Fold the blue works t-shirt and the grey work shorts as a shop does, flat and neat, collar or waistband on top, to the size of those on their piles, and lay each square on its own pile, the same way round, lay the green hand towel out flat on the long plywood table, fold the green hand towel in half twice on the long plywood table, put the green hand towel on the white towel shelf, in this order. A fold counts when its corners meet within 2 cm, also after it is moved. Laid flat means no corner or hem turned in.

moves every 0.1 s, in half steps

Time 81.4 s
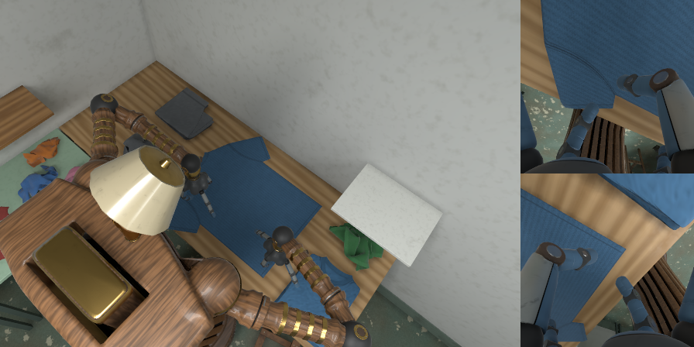C561 R536890361500600500421500439046t500467679i646500657m500533679r354500657e585798272 L442893439500600500579500561046t500533679i646500658m500467678r354500657e354792485

R474552500500478500500e500530524 L454552480500478500500
R474552500500478500500 L453550477500478500500
R477550498502482501500 L453548473500482500500
R481550498502488501500 L454546467500488500500
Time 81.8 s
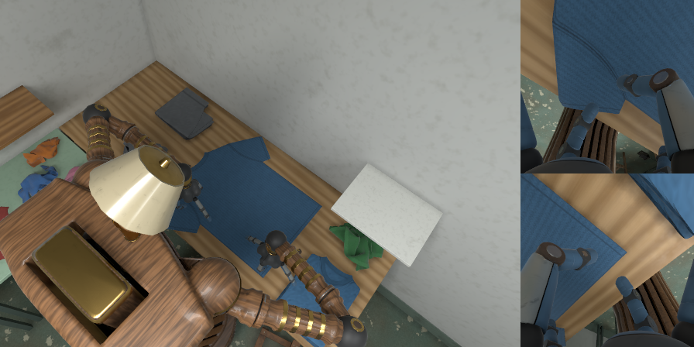C561 R531902361500600500431500428046t500467679i646500657m500533679r354500657e585804276 L432905434500600500569500572046t500533679i646500658m500467678r354500657e344802480

R484548497500492500500 L453542462502492501500
R483548495500494500500 L454542460502494501500
R485548494501494498500 L455542458500494500500
R487544494501494498500 L456538457500494500500
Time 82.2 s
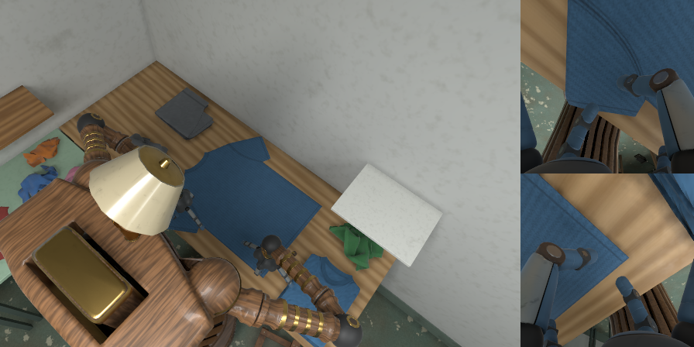C561 R527914361500600500435500424046t500467679i646500657m500533679r354500657e583811278 L422915425500600500565500576046t500533679i646500658m500467679r354500657e337810474

R489536495500496500500 L460530461500496500500
R493528495500496500500 L470524469500498500500
R495518496 L480516480500498500500
R495510498 L488508488
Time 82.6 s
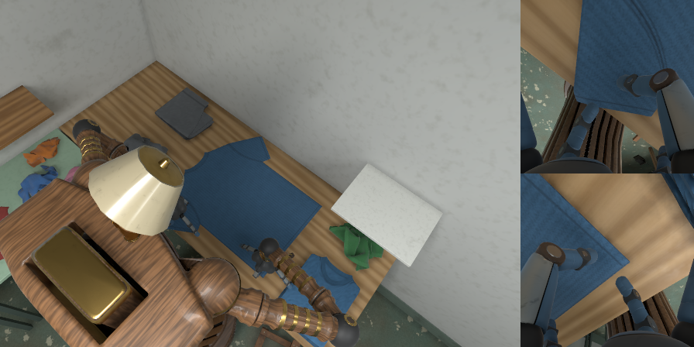C561 R526919360500600500436500423046t500467679i646500657m500533679r354500657e583815280 L416919419500600500564500577046t500533679i646500658m500467679r354500657e332815470

R498504499 L492504492
hold
hold
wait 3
R497498497 L499498497
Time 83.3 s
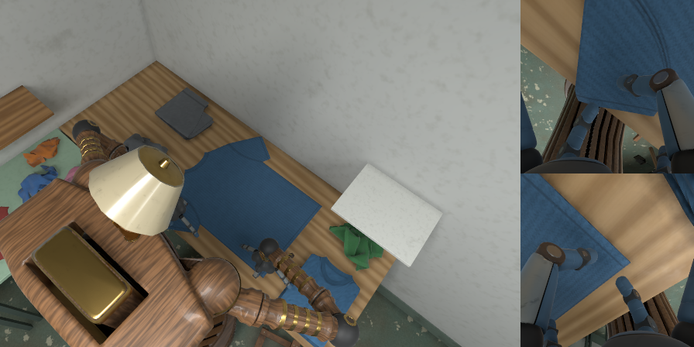C561 R526920360500600500436500423046t500467679i646500657m500533679r354500657e582815280 L416920419500600500564500577046t500533679i646500658m500467679r354500657e331815469

R498498495
hold
hold
hold
R498498499500498500500
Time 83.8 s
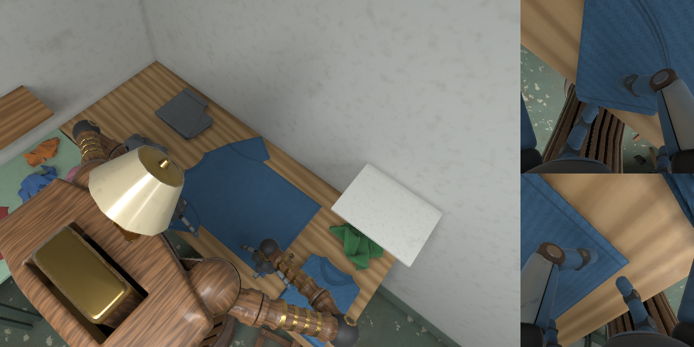C561 R526920359500600500436500423046t500467679i646500657m500533679r354500657e582815279 L416920418500600500564500577046t500533679i646500658m500467679r354500657e331815469

R498498499500494500500
R497500501500488500500
R497500501500484500500
R497500501502478501500 L499500497
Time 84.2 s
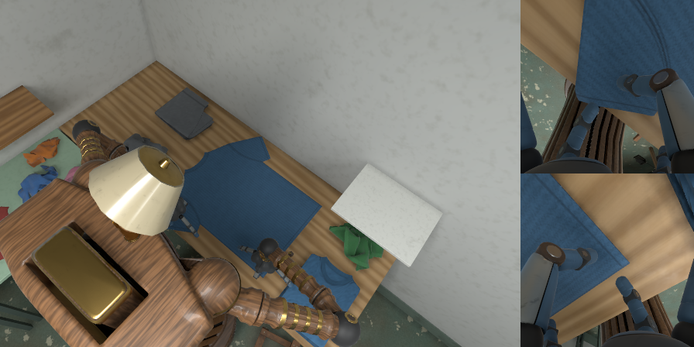C561 R526920360500600500443500418046t500467679i646500657m500533679r354500657e583813281 L416920418500600500564500577046t500533679i646500658m500467679r354500657e331815469

R496500500502474501500 L499502497
R496502498500472500500 L499502497
R497502501500470500500 L499502497
R497502501500470500500 L499504497
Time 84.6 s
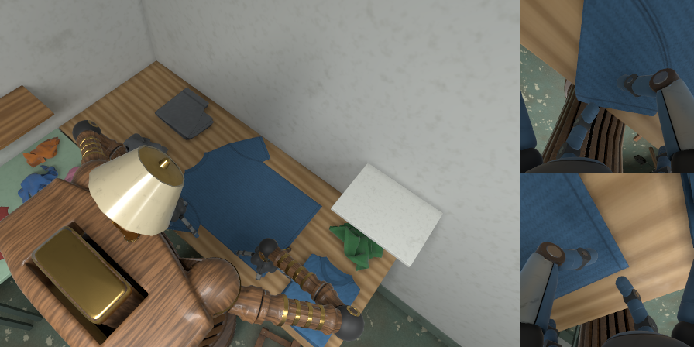C561 R525920360500600500462500407046t500467679i646500657m500533679r354500657e586809286 L416920418500600500564500577046t500533679i646500658m500467679r354500657e332816469

R498502499500472500500 L499504497
R498504499500472500500 L498504499
R498504499500472500500 L498506499
R498504499500472500500 L499508497
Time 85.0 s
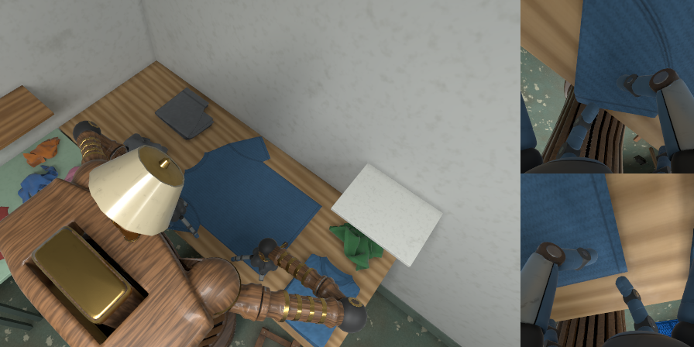C561 R525921360500600500484500401046t500467679i646500657m500533679r354500657e587804291 L416922418500600500564500577046t500533679i646500658m500467679r354500657e332817469

R498506499500474500500 L499508497
R498512499500482500500 L498510499
R499516497 L500514500
R499518497 L501516498
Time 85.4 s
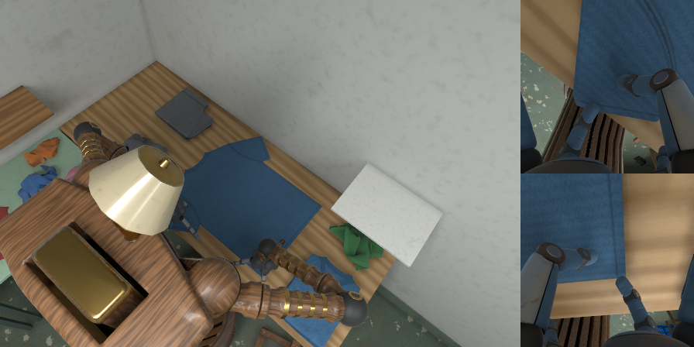C561 R525924360500600500498500400046t500467679i646500657m500533679r354500657e588803295 L416924418500600500564500577046t500533679i646500658m500467679r354500657e332818469

R499516497 L499514497
R498512499 L499510497
R498508499 L499506497
hold
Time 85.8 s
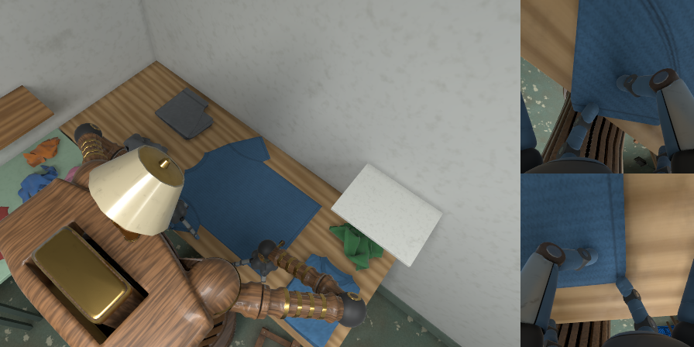C561 R525927360500600500497500400045t500468679i646500657m500533678r354500657e587805295 L416927418500600500564500577045t500532679i646500658m500468678r354500657e332819468

hold
R499502502t500505500m500496500 L500502500t500496500m500504500
R500502504 L503502503
R500502504t500505500m500496500 L503502503t500496500
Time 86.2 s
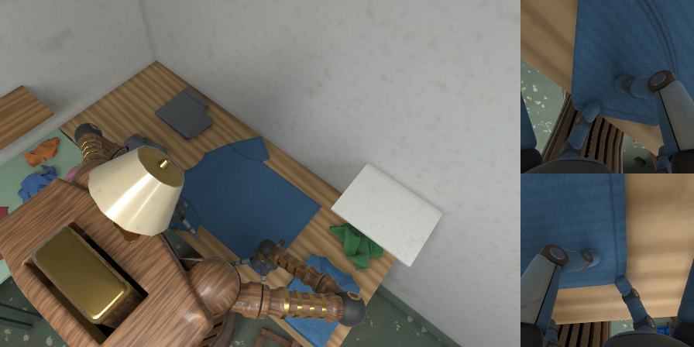C561 R525927361500600500497500400038t500472679i646500657m500529678r354500657e587806295 L416927419500600500564500577038t500529678i646500658m500471678r354500657e332819468

R498502504t500505500m500496500 L503502503t500496501m500503501
R499502502t500504500 L503502503t500496501m500503501
R501502503t500504500m500496501 L503504503t500496500m500504500
R500502504t500505500 L501504503t500495500m500505500
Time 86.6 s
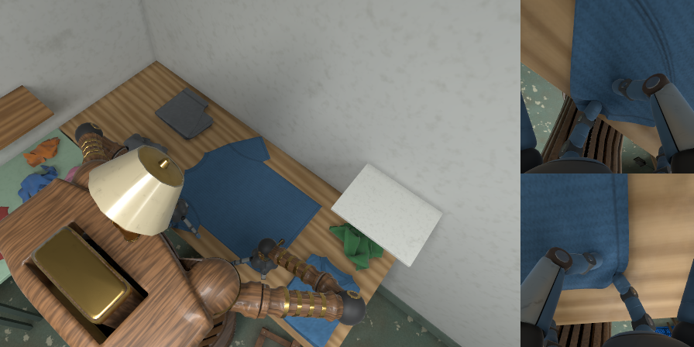C561 R525927362500600500497500400028t500477679i646500657m500525678r354500657e587806296 L417927420500600500564500577029t500523679i646500658m500475678r354500657e333819469

R500502504m500496500 L501504503t500495500
R500502504t500505500m500496500 L502504505t500496500m500504500
R500502504t500505500m500496500 L502504505t500496500m500504500
R500502504t500505500m500496500 L501504503t500496501m500504501
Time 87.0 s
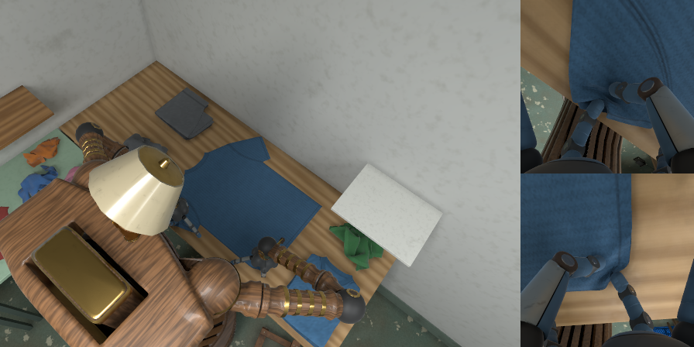C561 R525927364500600500497500400017t500484679i646500657m500520678r354500657e587806298 L418927421500600500564500577017t500517678i646500658m500481678r354500657e334819469

R500502504t500505500m500496500 L501504503t500497501m500503501
R500502504t500505500m500496501 L500504504t500496501m500504501
R500502504t500505500m500496501 L502504505t500495500m500504500
Rt500505500m500496500 L502504505t500495500m500505500
